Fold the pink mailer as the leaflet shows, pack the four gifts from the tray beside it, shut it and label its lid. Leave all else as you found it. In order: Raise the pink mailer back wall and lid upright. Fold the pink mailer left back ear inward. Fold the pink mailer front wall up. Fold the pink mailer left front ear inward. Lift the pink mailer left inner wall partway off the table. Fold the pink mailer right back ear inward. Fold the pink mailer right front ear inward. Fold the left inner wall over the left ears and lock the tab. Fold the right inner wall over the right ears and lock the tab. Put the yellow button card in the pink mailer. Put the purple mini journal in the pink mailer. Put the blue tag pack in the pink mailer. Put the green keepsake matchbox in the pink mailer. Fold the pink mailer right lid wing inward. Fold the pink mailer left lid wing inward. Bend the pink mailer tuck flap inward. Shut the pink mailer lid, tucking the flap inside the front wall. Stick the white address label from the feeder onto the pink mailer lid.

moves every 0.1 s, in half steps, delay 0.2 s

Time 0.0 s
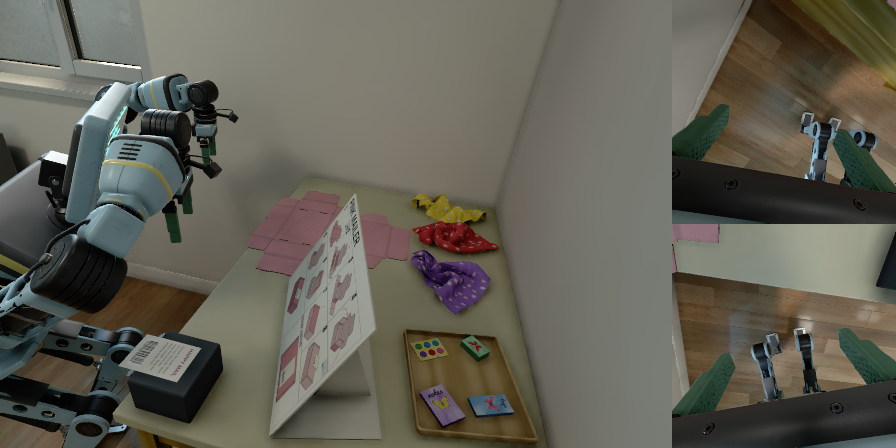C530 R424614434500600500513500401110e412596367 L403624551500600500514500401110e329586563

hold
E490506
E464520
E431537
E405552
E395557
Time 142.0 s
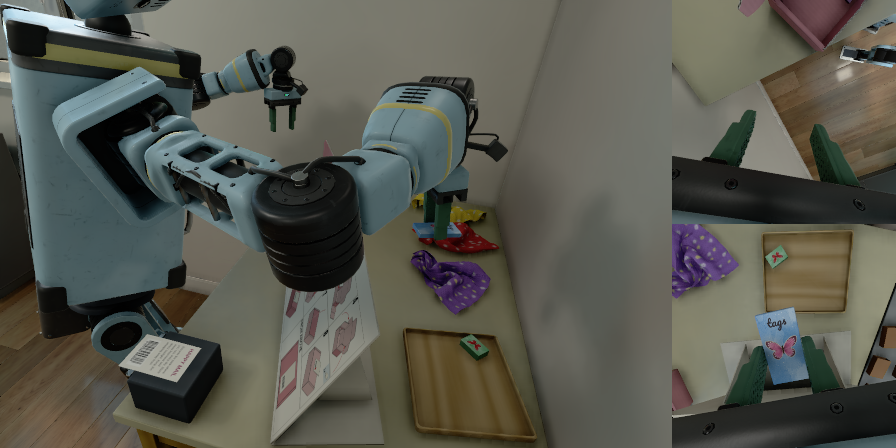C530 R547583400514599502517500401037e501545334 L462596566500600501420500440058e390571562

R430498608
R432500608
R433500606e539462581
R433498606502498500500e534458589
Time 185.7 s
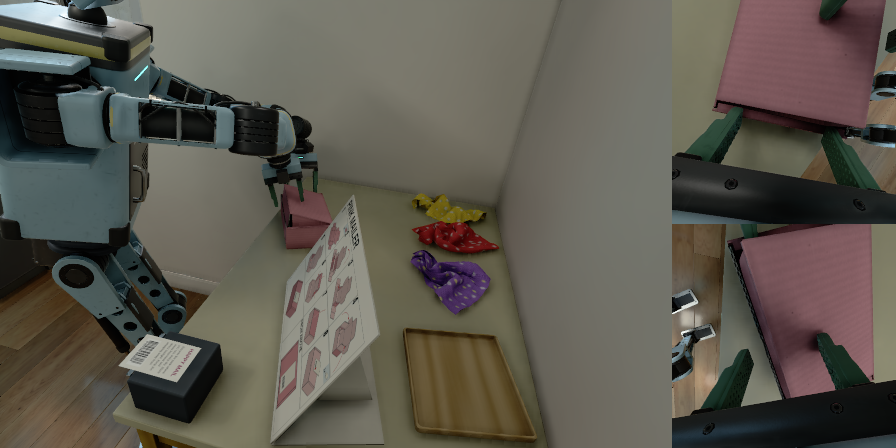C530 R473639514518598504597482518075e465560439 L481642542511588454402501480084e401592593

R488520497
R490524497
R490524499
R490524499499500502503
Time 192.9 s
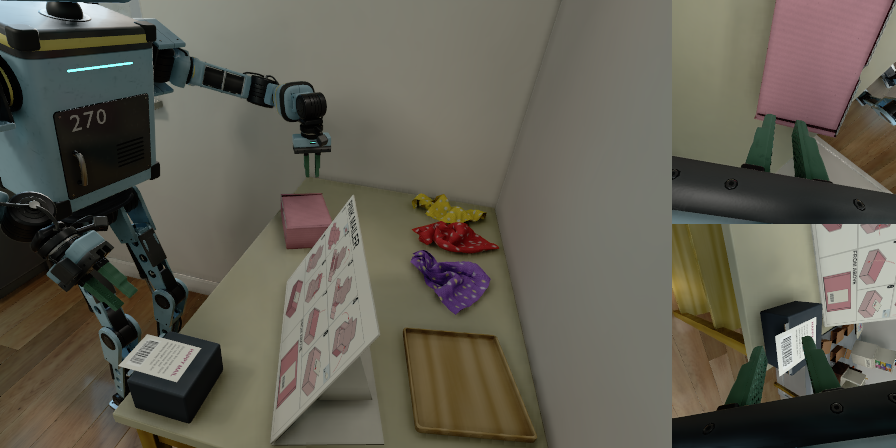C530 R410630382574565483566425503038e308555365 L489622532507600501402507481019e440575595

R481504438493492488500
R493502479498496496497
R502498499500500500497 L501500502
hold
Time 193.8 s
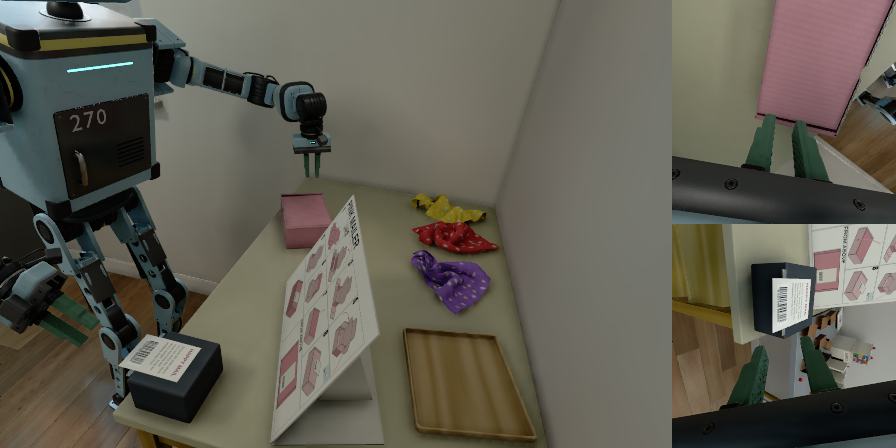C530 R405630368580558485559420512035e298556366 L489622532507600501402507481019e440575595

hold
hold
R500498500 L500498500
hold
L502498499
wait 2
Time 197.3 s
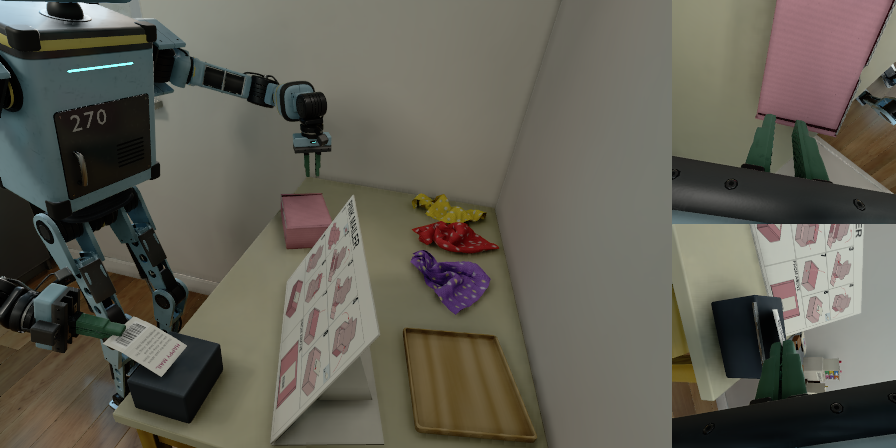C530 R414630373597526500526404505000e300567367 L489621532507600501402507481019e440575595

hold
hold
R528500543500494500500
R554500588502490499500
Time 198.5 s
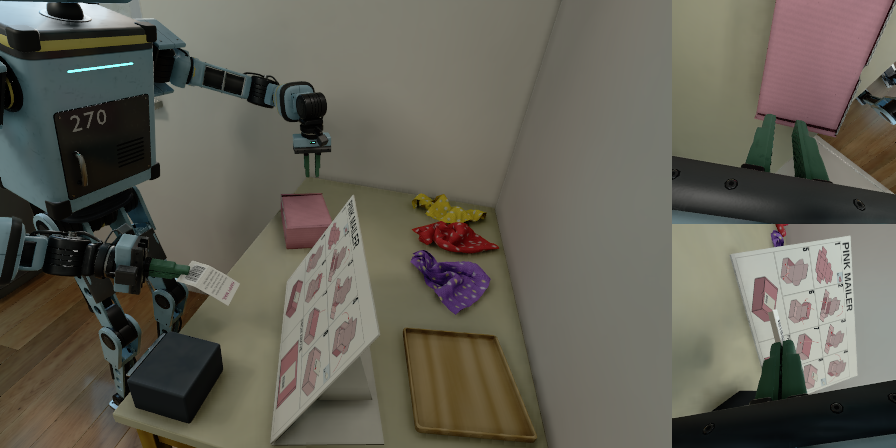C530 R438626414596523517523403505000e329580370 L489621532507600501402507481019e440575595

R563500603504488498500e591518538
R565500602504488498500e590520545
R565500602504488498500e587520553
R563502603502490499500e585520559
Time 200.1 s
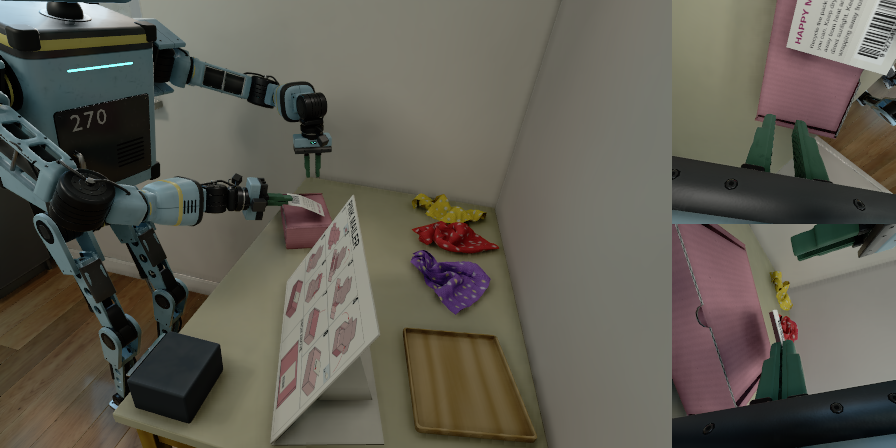C530 R476631505589518541518402504000e382597426 L490623529506600501402506481019e442576590

R504540500e487522521 L513524446499500503500
R502538499e489522520 L512524453499500503500
R502522499e494514511 L509516470501500502500
R502506499e499504503
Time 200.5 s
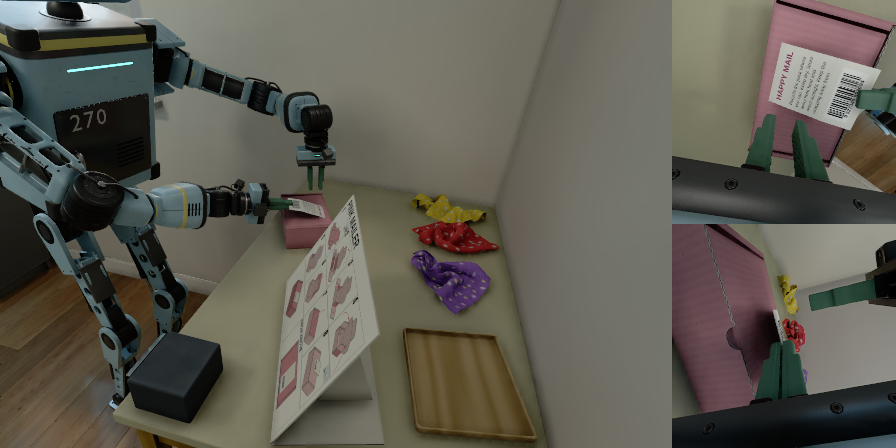C530 R476639508589518541518402504000e380602431 L493628517504600501402504481019e444578578

hold
hold
hold
hold
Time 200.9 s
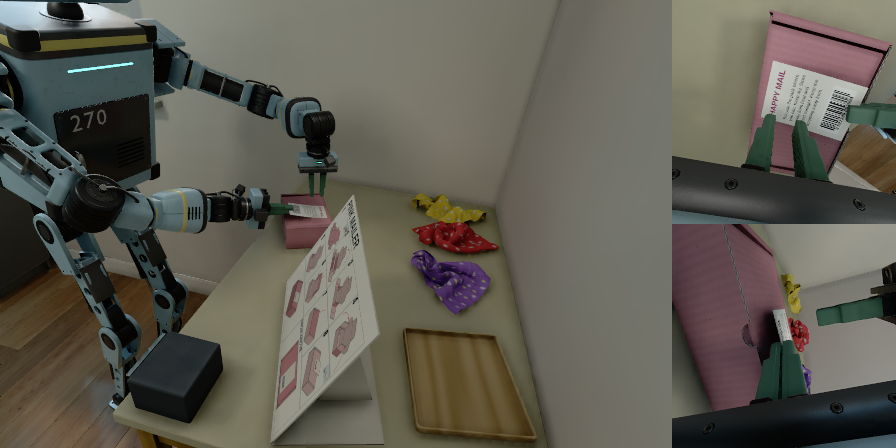C530 R476641508589518542518402504000e380602432 L494629515503600501402503481019e445578576

R499502498503496501500 L500520491
R499502498503494501500 L502540484
R501502497500496500500 L503550481
L505546482
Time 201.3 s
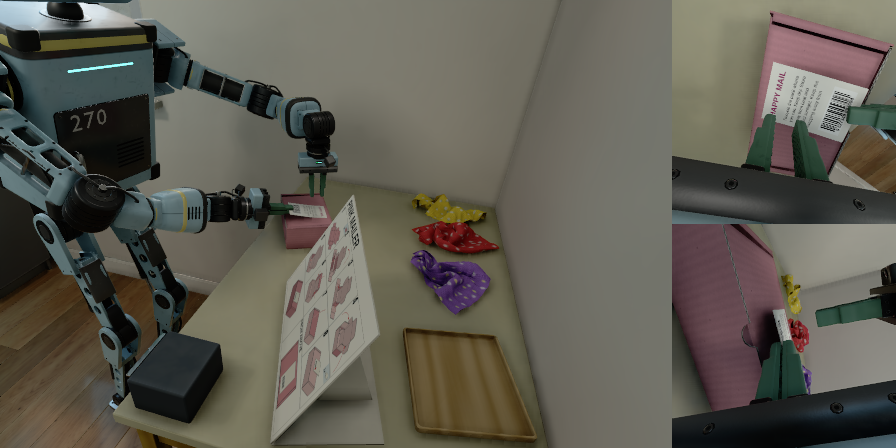C530 R476641508588518543518402503000e379602431 L494632514503600501402503481019e444580574

R500500500 L501538487
L501526493
L501518497
L500516500
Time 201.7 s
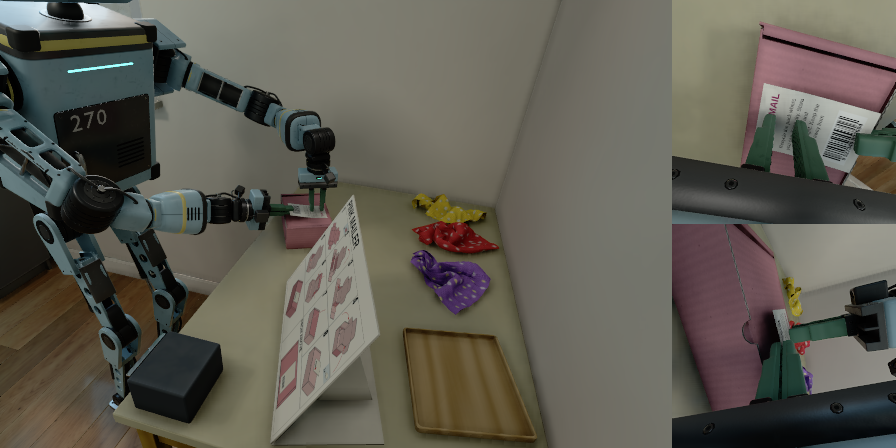C530 R476641507588518544518402504000e379602431 L495641510503600501402503481019e444583570

L500516500
hold
hold
hold
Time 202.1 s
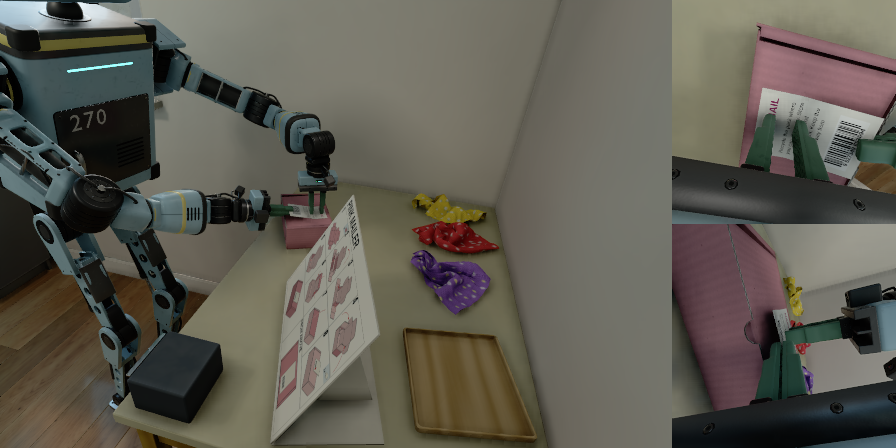C530 R476642507588518544518402504000e379602431 L495642510503600501402503481020e444583569

R500492500502500499510
R500488500502500499512
R498490501
R496492500
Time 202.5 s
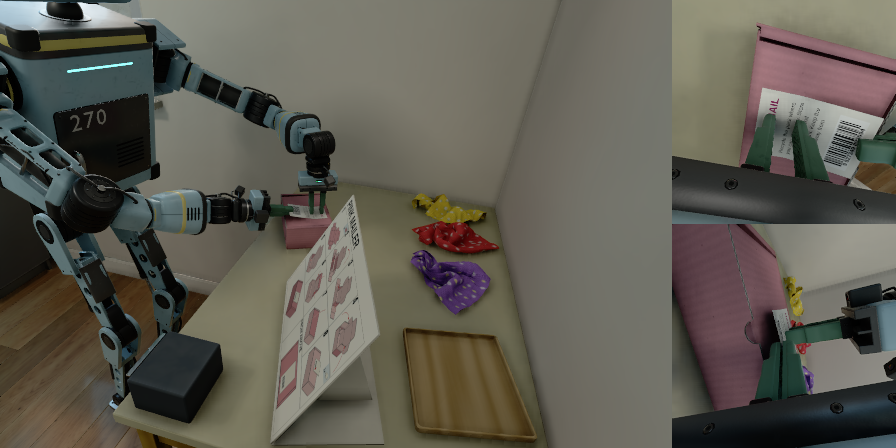C530 R477641507588518544518402504012e380602431 L495642510503600501402503481019e444583570

R487492490
R474492485
R463494481
R465492474500500500508 L500510500
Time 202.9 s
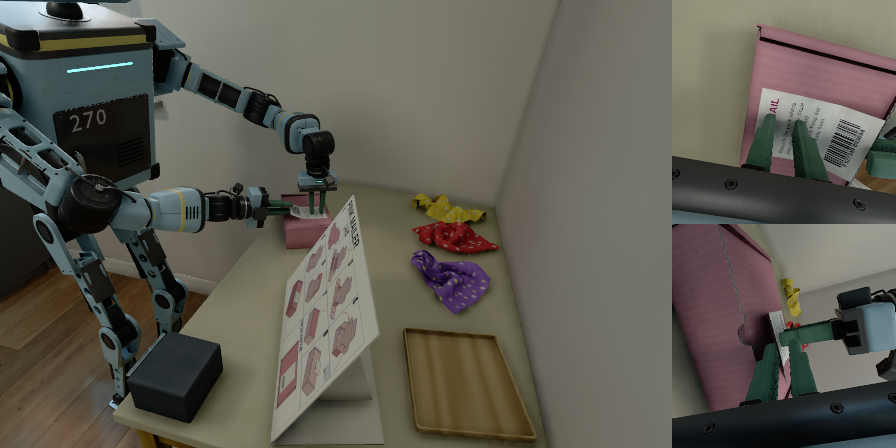C530 R474639506588518544518402503012e379602426 L495642510504600501402504481019e444583570

R483486453499498503500e493476444 L497494499
R504480430500496509509 L490480498
R522474412499494513500 L475474493
R531474401498494516507 L455484492e498496525
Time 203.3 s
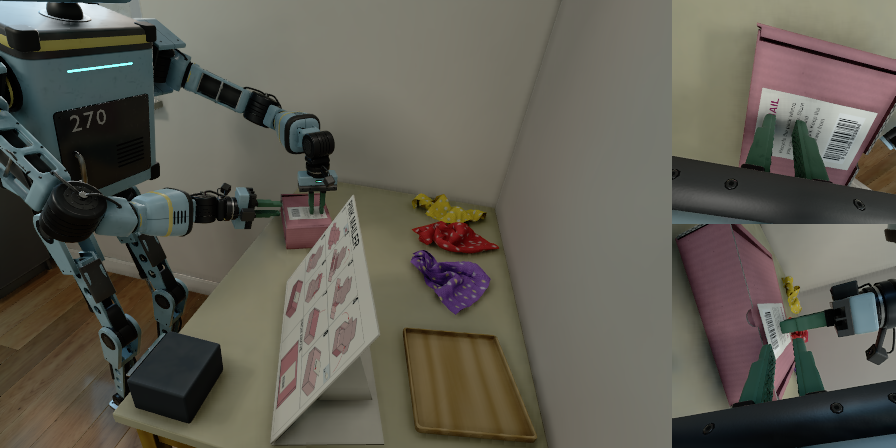C530 R468637498587520545520402504026e377597414 L494641510503600501402504481019e444583570

R535474395498494516500 L442496488
R535474395498494516507 L445502489
R536474394498494516500 L462516493
R534474404498494516500 L484524498
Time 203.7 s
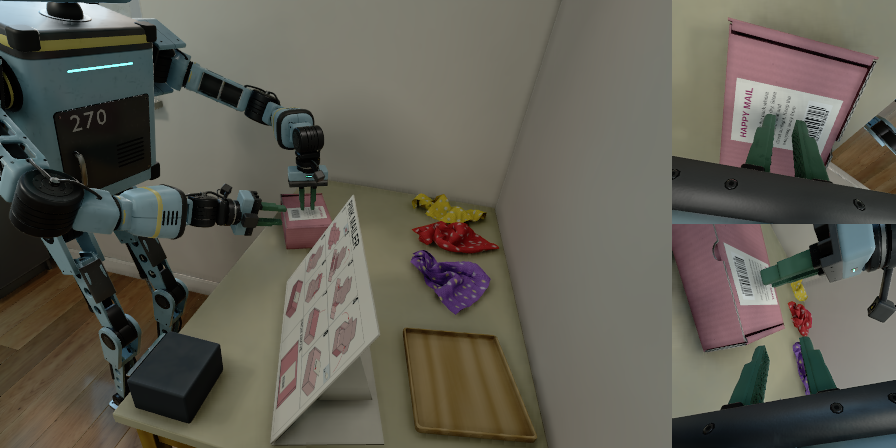C530 R475631476583530548531405506039e377583401 L484638508504600501402504481019e443584575

R522486440 L496526502
R506494480500498504500
L500484500
L499454503500500500510
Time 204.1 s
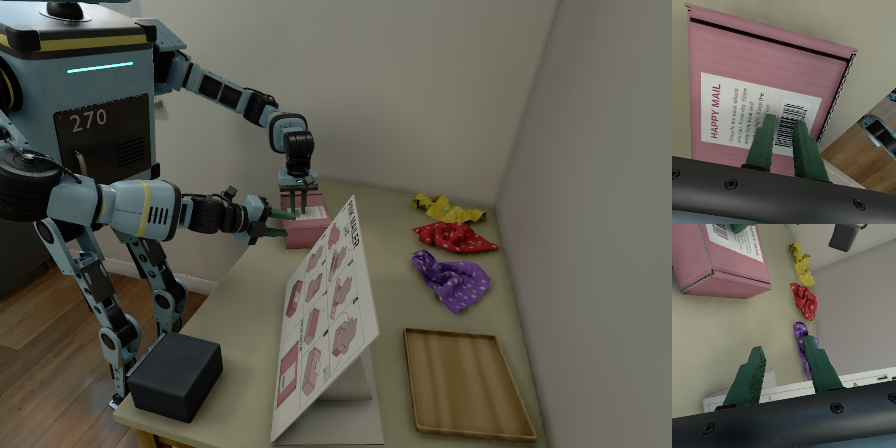C530 R480626460578537550539408507040e377575396 L481643507503600501402503481019e442586576

R501502502 L499438522501500497500
L497440547501500497524
L492442576500500496500
L489442599501500493527
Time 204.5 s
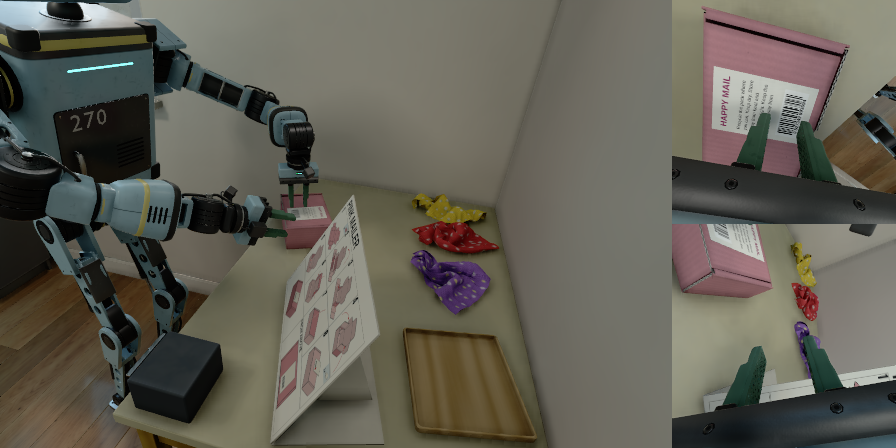C530 R480626460578538551539408508040e377574396 L480633511505600501402505481036e442581582

L488442610501500493500
L488448602502500495500
L493468562
L498490521
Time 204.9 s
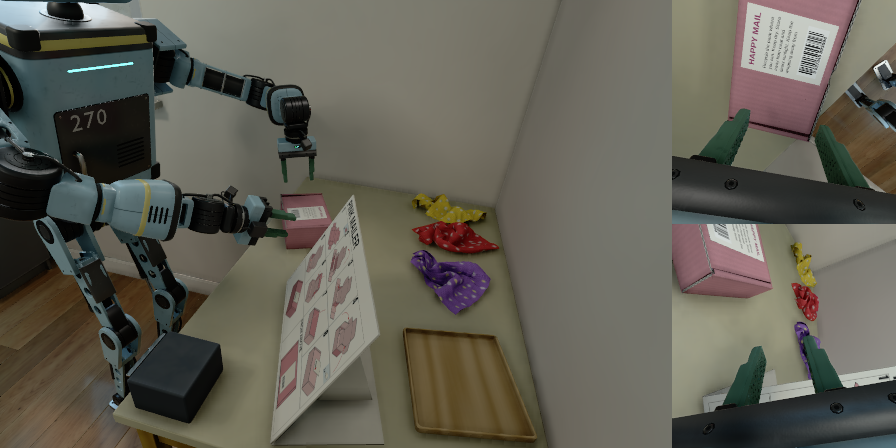C530 R480626460578538551539408508040e377574396 L478620532510600502402510481070e437574602

L500502500
hold
hold
hold
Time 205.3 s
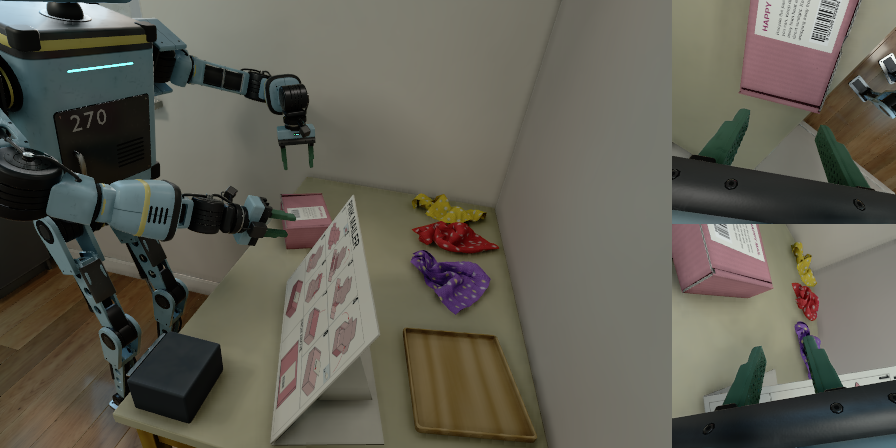C530 R480626460578538551540408508040e377574396 L477618537510599502402510481070e436573605

hold
hold
hold
hold
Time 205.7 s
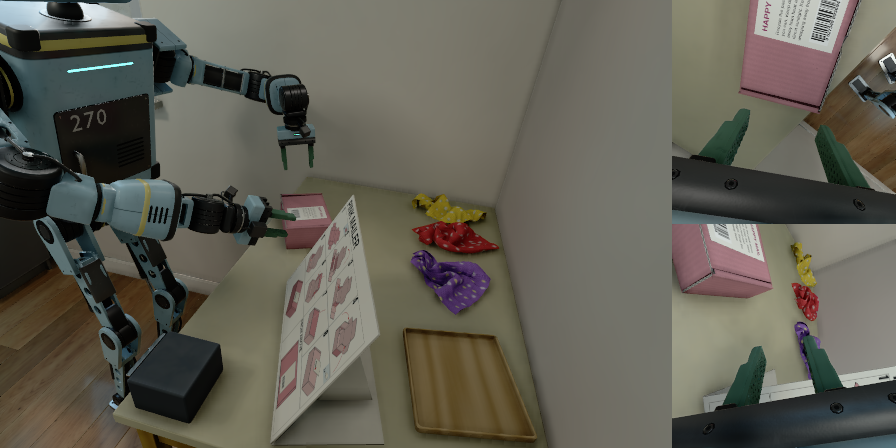C530 R480626460578538551539408508040e377574396 L477618537510599502402510481070e436573604

hold
hold
hold
hold
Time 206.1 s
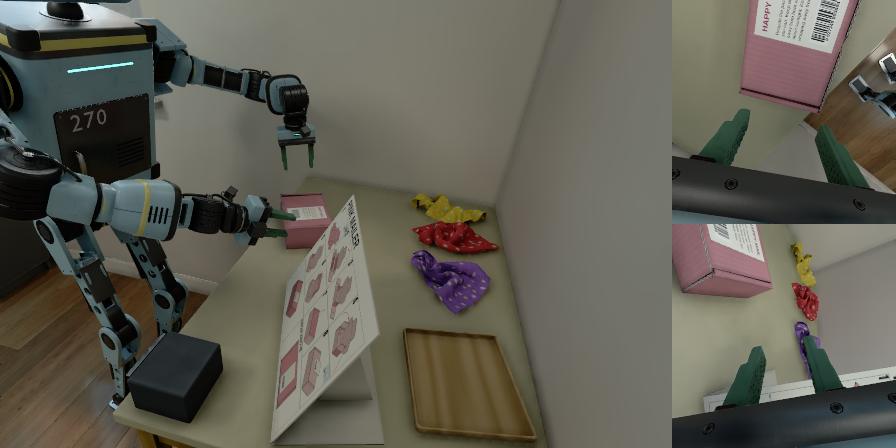C530 R480626460578538551539408508040e377574396 L477618537510599502402510481070e436573604

hold
hold
hold
hold
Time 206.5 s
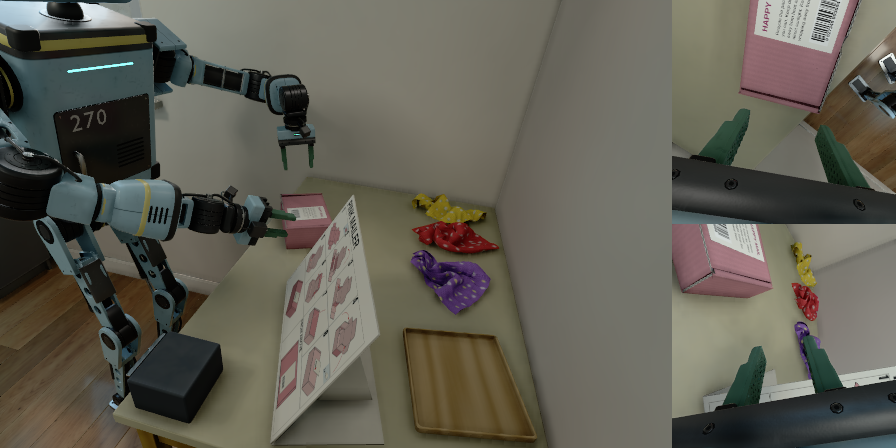C530 R480626460578538551539408508040e377574396 L477618537510599502402510481070e436573604

done
